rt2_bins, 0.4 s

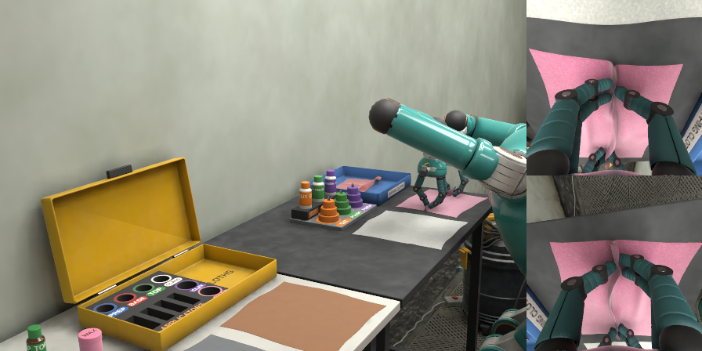R 339 -138 17, 2 0 -100, -100 6 -2, 3, tips 0 -6 145, 12 11 146, -12 18 146. L 352 33 18, 4 0 -100, 100 -6 4, 2, tips 0 9 143, 12 -10 145, -12 -11 145. Base. Camera -273 1893 597, 54 -81 -24, -83 -55 -3

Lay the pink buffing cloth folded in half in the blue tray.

0 128 128 128 129 129 128 242 128 126 128 128 128 128 128 127 128 128 128 128 128 129 128 243 128 125 127 128 130 127 128 131 127 128 128 128
